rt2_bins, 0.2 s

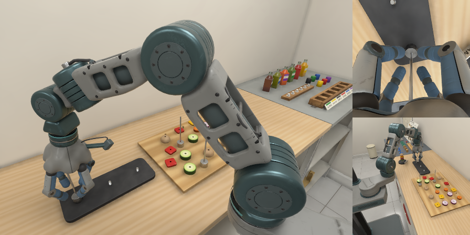R 583 336 69, 5 12 -99, -43 90 9, 38, tips 0 -29 157, 28 0 157, 0 29 158, -29 0 157. Base. Camera 115 343 516, 67 -53 -52, -62 -78 -1

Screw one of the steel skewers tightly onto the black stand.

0 127 127 124 156 118 127 194 128 128 128 128 128 128 128 128 128 128 128 128 128 128 128
